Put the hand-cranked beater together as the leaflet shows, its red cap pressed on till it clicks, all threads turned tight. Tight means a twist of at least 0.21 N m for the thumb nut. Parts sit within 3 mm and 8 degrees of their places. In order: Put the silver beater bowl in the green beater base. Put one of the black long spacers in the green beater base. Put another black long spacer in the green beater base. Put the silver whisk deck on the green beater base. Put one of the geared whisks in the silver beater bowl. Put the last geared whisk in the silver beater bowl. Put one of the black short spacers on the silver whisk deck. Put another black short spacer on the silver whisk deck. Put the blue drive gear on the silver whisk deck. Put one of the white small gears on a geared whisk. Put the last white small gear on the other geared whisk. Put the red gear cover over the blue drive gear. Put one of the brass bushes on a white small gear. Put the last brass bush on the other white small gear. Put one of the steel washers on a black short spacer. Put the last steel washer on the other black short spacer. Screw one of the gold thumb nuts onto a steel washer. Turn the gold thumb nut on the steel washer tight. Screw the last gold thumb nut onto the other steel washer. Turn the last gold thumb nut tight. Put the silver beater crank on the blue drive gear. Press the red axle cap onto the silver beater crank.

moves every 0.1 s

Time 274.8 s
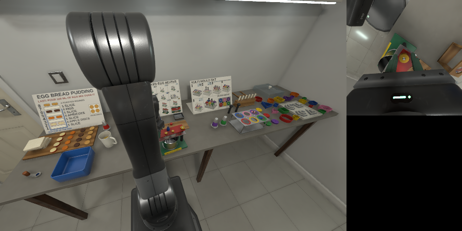C541 R473638366501600499408501538036e479512303

R501500500500449501481
R501500500500469500500
R500500500500492500500
R500500499500508500500
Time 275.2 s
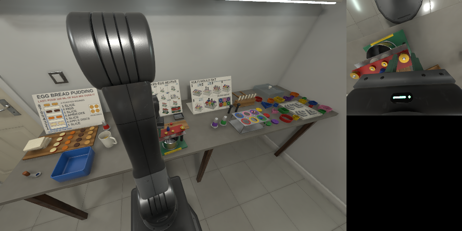C541 R473638366500600499400500492036e479512303

R500500499500519500500
R500500500500533500500
R499500500501546500500
R499500500501552500500
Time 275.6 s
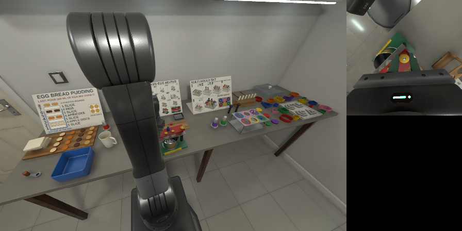C541 R473638366500600500408500538027e479512303

R499500500500553500500
R499500500500553500500
R499500500500553500500
R499500500500553500500
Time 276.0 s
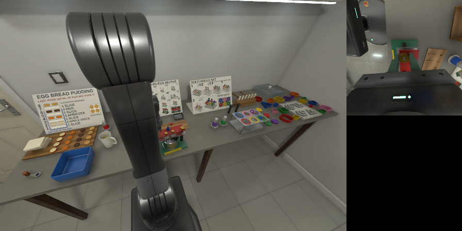C541 R473638366500600500463500593027e479512303

R499500501500553500500
R499500501500553500500
R499500501500553500500
R499500501500553499500
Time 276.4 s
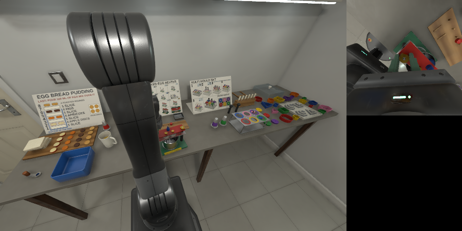C541 R473638366500600500532500595027e479512303

R500500501500553499500
R500500501500553500500
R500500501500553500500
R500500500501553500500
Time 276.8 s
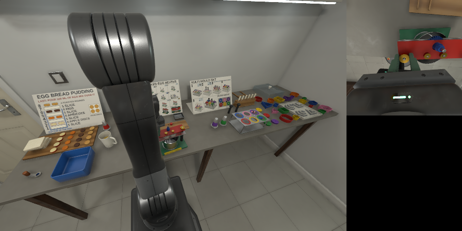C541 R473638366500600499590500543027e479512304

R500500500501553500500
R500500500500553500500
R500500500500553500500
R500500500500553499500
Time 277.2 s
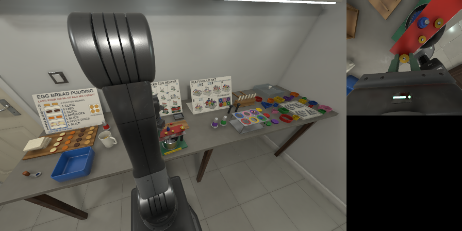C541 R474638366500600500590500456027e479512303

R500500500500553499500
R500500500500553499500
R500500500500553500500
R500500500500553500500
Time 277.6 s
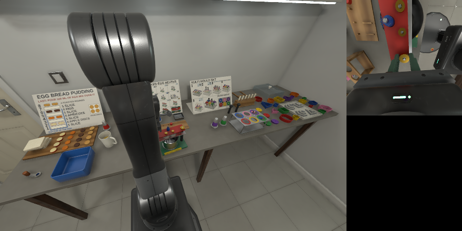C541 R474638366500600500531500405027e479512303

R500500499500553499500
R500499499500553499500
R499499499500553500500
R499499499500553500500
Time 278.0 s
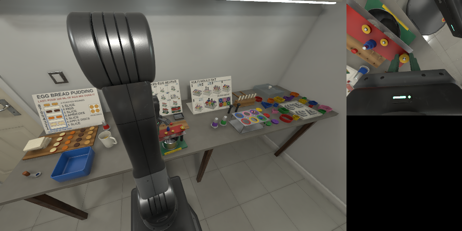C541 R474638366500600500462500407027e480512303

R499499499500550500510
R499499500500532500500
R499499500500513500500
hold
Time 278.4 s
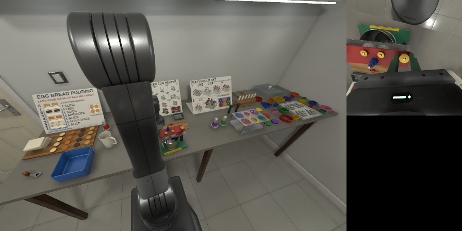C541 R473638366500600499417500444028e479512303

hold
hold
R501500499
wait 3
R500500500500477500500
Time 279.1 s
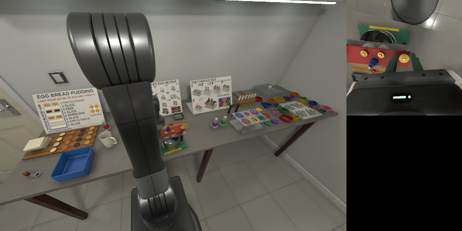C541 R474638366500600499417500445037e480512303

R500500500500454500500
R500500500500447500500
R500500500500446500500
R501500500500446501500
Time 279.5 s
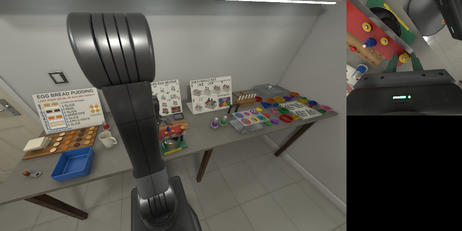C541 R474638366500600500466500406037e479512303

R501499500500446501500
R500499501500446500500
R499500501500446500500
R499500500500446500500
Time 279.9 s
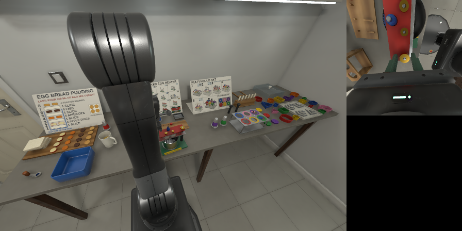C541 R474638366500600500555500416037e479512303

R500500500500446500500
R500500500500446500500
R500500500500446500500
R499499499499446500500
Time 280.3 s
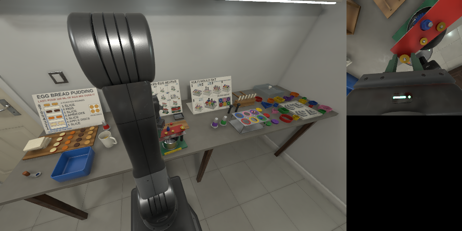C541 R473638366500600500598500483037e479512303

R499499499499446500500
R500500500500446501500
R500500500500446501500
R500500499500445500500
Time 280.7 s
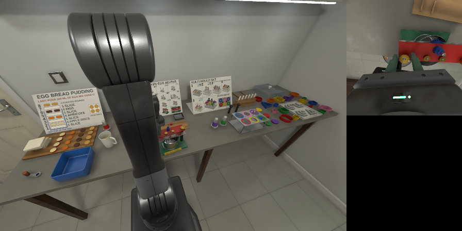C541 R473638366500600499580501560037e479512304

R499500499500445500500
R499500499500446500500
R500499499500446500500
R500499499500446500500
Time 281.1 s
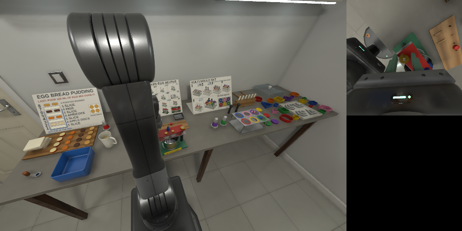C541 R473638366500600499510501599037e479512303

R500500499500446501500
R501500499500446501500
R501500499500446500500
R501500499500446500500
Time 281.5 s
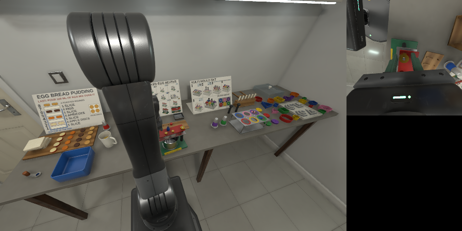C541 R473638366500600499435501576037e479512303

R500500499500446500500
R501499499500446501500
R501499499500450501480
R500500500500470500500
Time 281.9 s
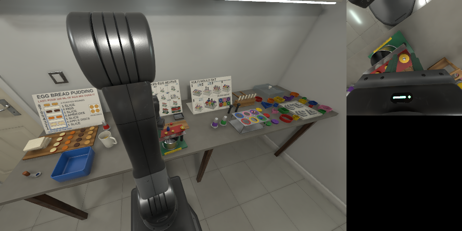C541 R473638366500600499400500506037e480512303

R500500500
hold
hold
hold
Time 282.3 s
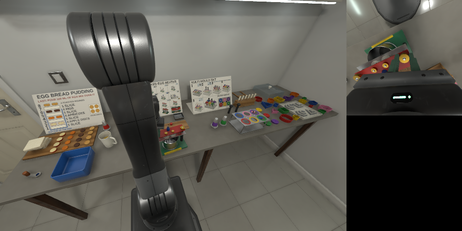C541 R473638366501600499400501498026e479512303

R499500500500508500500
R499500500500519500500
R499500500500534500500
R499500500501546500500
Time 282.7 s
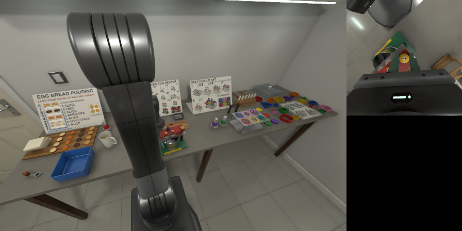C541 R473638366500600499403501526026e479512303

R499500500501552500500
R499500500500554500500
R499500500500553500500
R499500500500550500500
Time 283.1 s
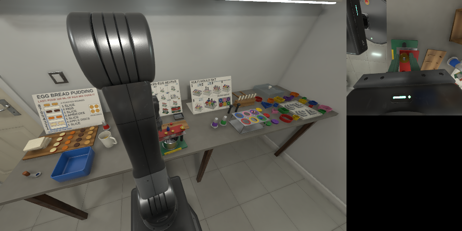C541 R473638366500600499450501587026e479512303

R499500500500538500500
R499500500500525500500
R499500500500519500500
R499500500500518500500
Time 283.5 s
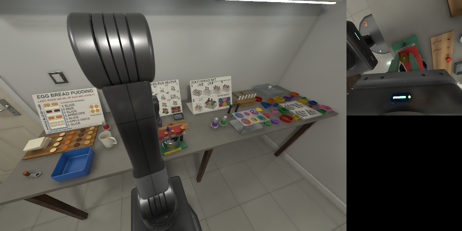C541 R473638366500600499497501600026e479512303

R499500500500518500500
R499500500500520500500
R499500500500532500500
R500500500500493500500
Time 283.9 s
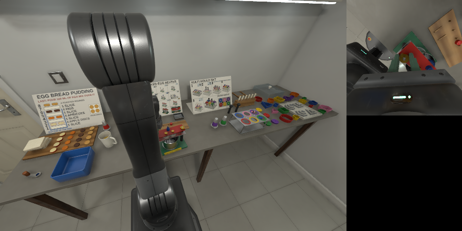C541 R473638366500600499529501596026e479512303

hold
hold
hold
hold
R500500500500508500500
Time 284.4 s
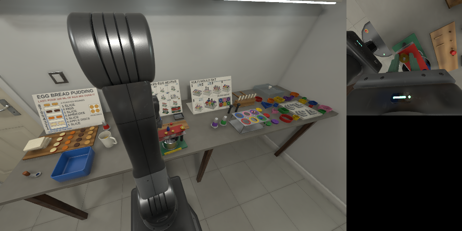C541 R473638366500600499509501600026e479512304

R500500500500519500500
R500500500500534500500
R500500500500547500500
R500500500500553499500
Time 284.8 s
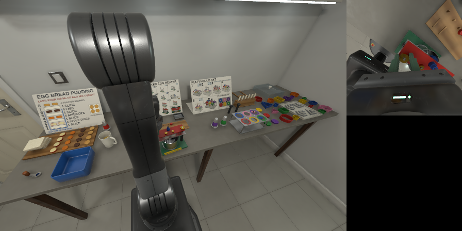C541 R473638366500600499554501584026e479512303

R500500500500554499500
R500500500500554500500
R500500500500552500500
R500500500500539499500
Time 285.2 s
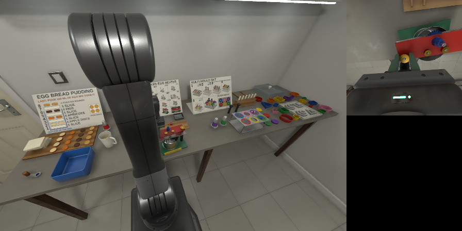C541 R473638366500600499598500519026e479512304

R500500500500526499500
R500499500500519500500
R500499500500518500500
R500499500500518500500
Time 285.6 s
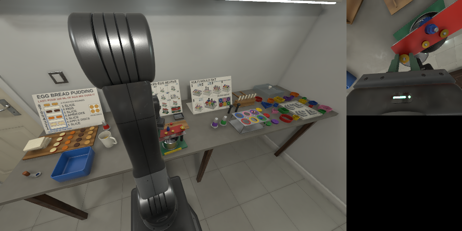C541 R473638366500600499599500489026e479512304

R500499500500517500500
R500499500500514499500
R500499500500510499500
R500499500500508500500
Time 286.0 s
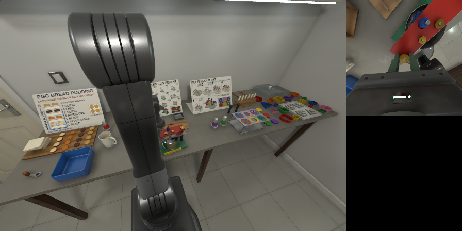C541 R473638366500600499594500465026e479512304

R500499500500508500500
R500500500500499500500
hold
hold
